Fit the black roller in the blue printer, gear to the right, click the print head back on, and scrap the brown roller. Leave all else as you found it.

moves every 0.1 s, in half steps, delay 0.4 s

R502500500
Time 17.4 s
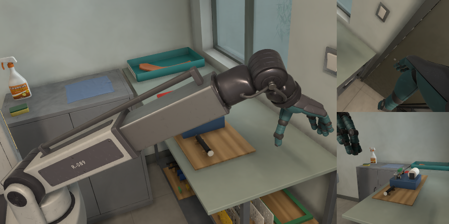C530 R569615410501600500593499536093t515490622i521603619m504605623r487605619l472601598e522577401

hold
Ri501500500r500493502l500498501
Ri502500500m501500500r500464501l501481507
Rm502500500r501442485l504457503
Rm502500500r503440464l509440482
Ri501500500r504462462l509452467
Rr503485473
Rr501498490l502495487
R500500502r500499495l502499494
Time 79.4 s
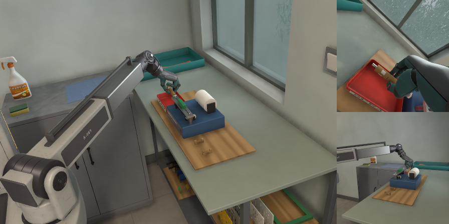C530 R487675611500600500595500531014t515536621i523565623m505565622r492529564l483531556e452628576

R502508498
R502520498
R502536500
R502548500
R502548498
R502540498t501517493i499492498m500491497
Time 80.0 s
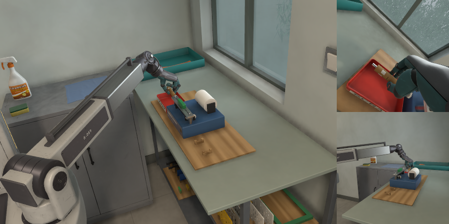C530 R487676611500600500595500531014t515536621i523565623m505565622r492529564l483531556e452629576

R502528498t500506498i500497499m500497499r500500499
R502518498t500499500i500501500m500501500r500500499
R502508498r499500500
Rt500499500i500501500m500501500r499500500
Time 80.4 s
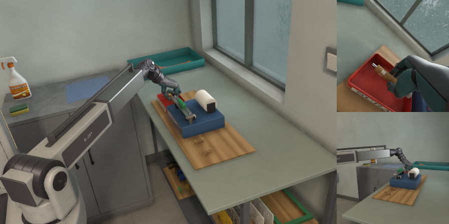C530 R487686611500600500595500531014t515536621i523565623m505565622r492529564l483531556e452637576

R502502500i500501500m500501500r500500499
Rt500497500i500502500m500503500r500500499
Ri500502500
Rt500497500i500501500m500503500
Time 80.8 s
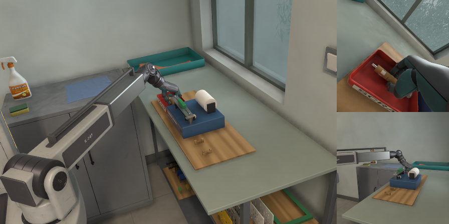C530 R487690611500600500595500531017t515534621i523567623m505566622r492529564l483531556e452641576

Rt500496500i500502500m500503500
R502492498t500488501i500507501m500508501r500500503l500499504
R502480498i500506500m500506501r500499505l500499505
R502462500t500491501i500506500m500506501r499502509l499501507
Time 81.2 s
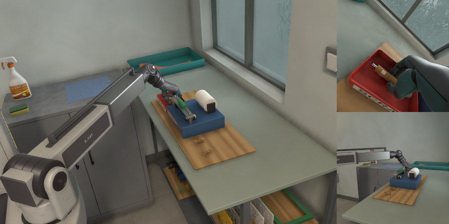C530 R487690611500600500595500531020t515533620i523568623m505568622r492529564l483531556e452641576

R502442500t500493501i500507500m501506501r499502507l500501505
R502424500t500492500i500509500m501508500r499503507l500502508
R502410500t500490500i500510500m501510500l500501507
R502406500t500489500i500511500m500511500r500501503l500501502
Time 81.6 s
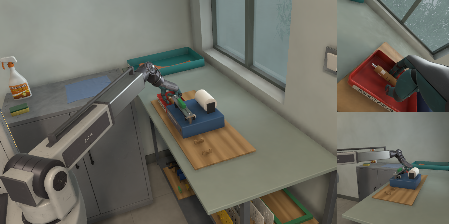C530 R487688611500600500595500531035t515524621i523574623m506574623r492528568l483530559e452639576

R504408497t500489500i500511499m500511500l500501502
R504420497t500489500i500510498m500511500l500501502
R502434500t500489500i500510498m500511500
R502456500t500489500i500510497m500511500
